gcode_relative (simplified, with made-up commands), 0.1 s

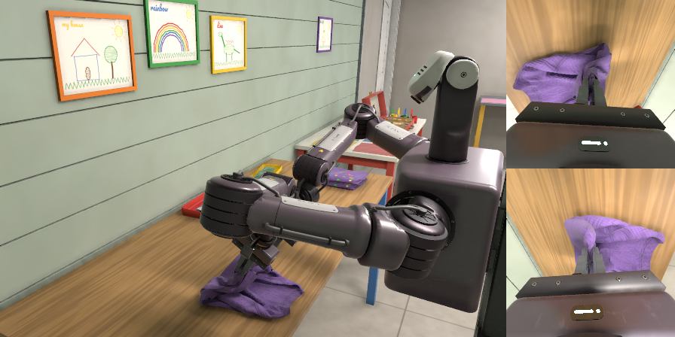R 493 -53 895, 49 6 -87, -87 -1 -49, 8. L 501 80 894, 48 -5 -87, 88 0 48, 7. Base. Camera -22 885 1486, 49 -81 -31, -86 -52 0

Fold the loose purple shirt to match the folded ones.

T1 G91 G1 X-6.5 Y-0.4 Z-5.6 A0.1 B-0.9 C-0.2 S7.0
T2 G91 G1 X-6.9 Y0.0 Z-5.2 A-0.2 B-1.0 C0.0 S4.5
